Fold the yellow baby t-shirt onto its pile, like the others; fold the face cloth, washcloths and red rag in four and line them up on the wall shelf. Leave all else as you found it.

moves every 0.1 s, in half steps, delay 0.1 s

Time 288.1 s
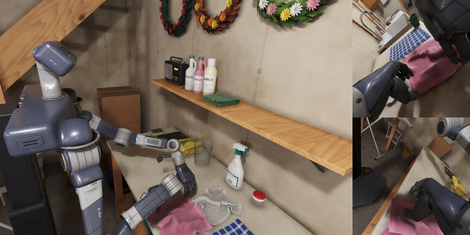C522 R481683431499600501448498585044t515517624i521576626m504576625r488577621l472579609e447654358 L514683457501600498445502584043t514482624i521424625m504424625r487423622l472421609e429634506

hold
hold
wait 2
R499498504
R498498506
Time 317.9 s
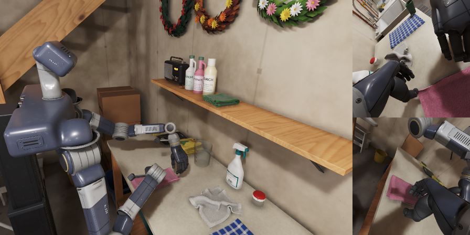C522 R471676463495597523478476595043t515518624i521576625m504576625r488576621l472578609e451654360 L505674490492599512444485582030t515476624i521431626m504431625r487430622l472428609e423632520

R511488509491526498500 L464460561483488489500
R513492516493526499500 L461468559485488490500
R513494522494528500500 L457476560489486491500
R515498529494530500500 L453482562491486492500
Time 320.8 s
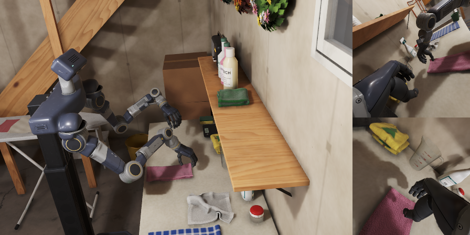C528 R485778641495600500600505503044t515517624i521576625m504577625r488576621l472578609e419736573 L468748697520594472445535576030t515476624i521431626m504431625r487430622l472428609e382746714

R498498498500502500500
hold
hold
R498510498
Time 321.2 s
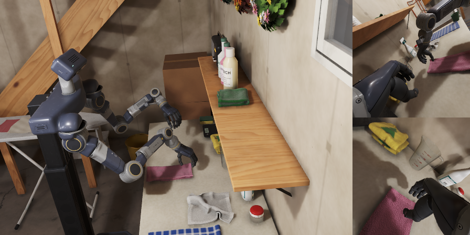C528 R485778641495600500600505502044t515517624i521576625m504577625r488576621l472578609e419736573 L468748697520594472445535576030t515476624i521431626m504431625r487430622l472428609e382746714

R500522500
R502528500
R502526500
R502526500
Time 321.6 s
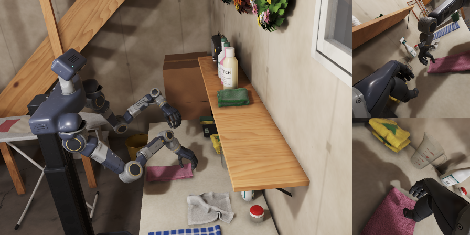C528 R486783641495600500600505502044t515517624i521576625m504577625r488576621l472578609e418737574 L468748697520594472445535576030t515476624i521431626m504431625r487430622l472428609e382746714

R502526500
hold
R498504498
hold
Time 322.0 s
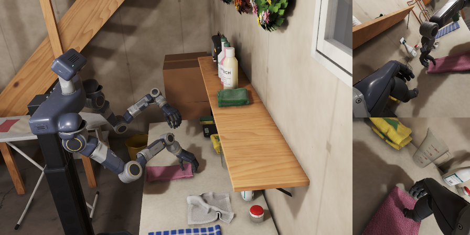C528 R486787642495600500600505502044t515517624i521576625m504577625r488576621l472578609e418738575 L468748697520594472445535576030t515476624i521431626m504431625r487430622l472428609e382746714

hold
hold
hold
R498498498
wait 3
R498502498
R498506498
R497506497
R497506497
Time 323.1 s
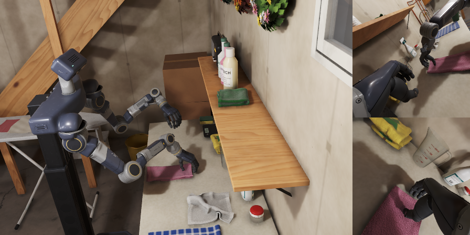C528 R487788642495600500600505502044t515517624i521576625m504577625r488576621l472578609e417738575 L468748697520594472445535576030t515476624i521431626m504431625r487430622l472428609e382746714

R498506498
R498504498
R497504497t499500500
hold
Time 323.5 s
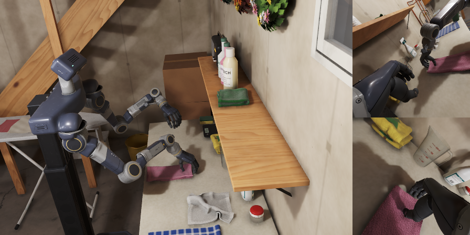C528 R486789642495600500600505502044t515518624i521576625m504577625r488576621l472578609e417738575 L468748697520594472445535576030t515476624i521431626m504431625r487430622l472428609e382746714

hold
R498504498t500499501
R498506498
Rt500502500i500499500m500499500r500495500l500495500
Rt501508499i500496500m500498500
Rt500502500i500499500m500499500
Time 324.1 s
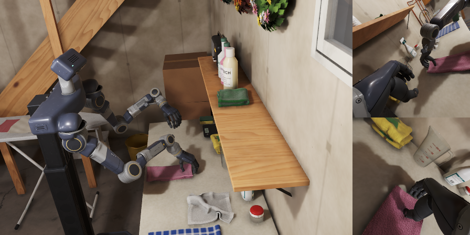C528 R487789642495600500600505502044t515517624i521576625m504577625r488576621l472578609e417738575 L468748697520594472445535576030t515476624i521431626m504431625r487430622l472428609e382746714

R497506495498500498500t501510498i500496499m500497499r500498500l500498500
Rt502519497i500492499m500495499r500498500l500498500
R499506496t502522495i500490498m500494498
Rt502523494i500489498m500494499r500497500l500498500
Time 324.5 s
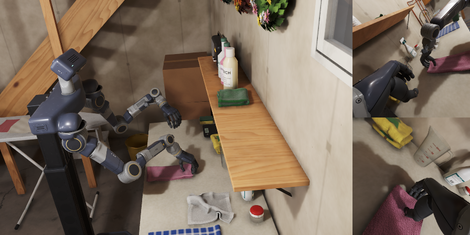C528 R486789642496600500600504502033t515524623i521571625m504573625r488571621l472573609e417738575 L468748697520594472445535576030t515476624i521431626m504431625r487430622l472428609e382746714

Rt501513497m500494500r500496500l500496500
Rt500504500r500495500l500495500
R497504497t500499501i500498500r500495500l500495500
Rt500496502i500499501r500496500l500496500
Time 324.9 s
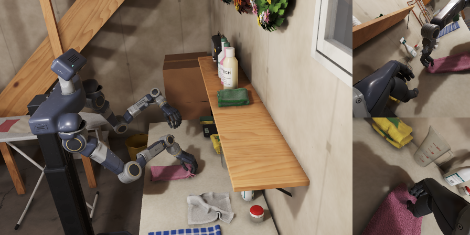C528 R486790642496600500600504502010t516540620i521564623m504566624r488567621l472569609e417738575 L468748697520594472445535576030t515476624i521431626m504431625r487430622l472428609e382746714

Rt500494502i500500501r500497500l500497500
hold
R497506495t499491503i500501500m500500501r500501500l500502500
Rt499488504i500501501r500503500l500504500
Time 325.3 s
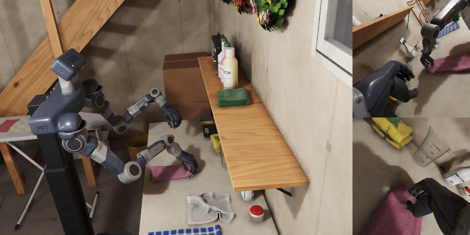C528 R487790642496600500600504502011t516539621i521564625m504566624r488563621l472564609e417738575 L468748697520594472445535576030t515476624i521431626m504431625r487430622l472428609e382746714

Rt499486505
R495508497t499493503r500497500l500496500
Rt500503500i500495499m500497499r500495500
R495510497t501511496i500491497m500494498r500495500l501494500
